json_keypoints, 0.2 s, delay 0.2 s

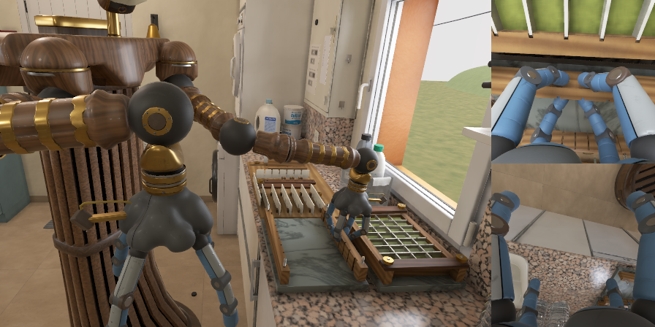R 616 -469 323, 0 0 -100, 0 100 0, 195, tips 0 -110 179, 109 0 179, 0 109 179, -109 0 179. L 779 244 79, -10 -2 -99, 98 -18 -10, 30, tips 0 24 178, 24 2 177, -2 -26 178, -27 -3 177. Base. Camera 895 -788 697, -41 84 -35, 89 45 4
{"right": {"points": [616.1, -469.1, 442.7, 615.9, -576.7, 322.7, 616.0, -361.3, 322.8], "thumb": [0.0, -109.6, 178.9], "index": [109.4, 0.0, 179.0], "middle": [0.0, 109.4, 179.0], "ring": [-109.4, 0.0, 179.0]}, "left": {"points": [791.2, 246.2, 198.6, 803.3, 239.4, 76.8, 754.4, 248.5, 81.7], "thumb": [0.0, 23.9, 177.9], "index": [24.3, 2.2, 176.9], "middle": [-1.8, -25.7, 178.0], "ring": [-26.6, -3.0, 177.3]}, "base": [0.0, 0.0, 0.000]}

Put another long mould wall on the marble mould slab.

{"right": {"points": [615.4, -469.3, 442.9, 615.3, -577.0, 322.9, 615.5, -361.6, 322.9]}, "left": {"points": [791.0, 246.9, 192.8, 796.3, 241.5, 71.7, 761.6, 247.9, 75.1], "thumb": [0.0, 12.3, 172.0], "index": [16.0, -6.8, 172.8], "middle": [7.7, -13.5, 171.9], "ring": [-17.5, 7.3, 173.6]}, "base": [0.1, 0.0, 0.000]}
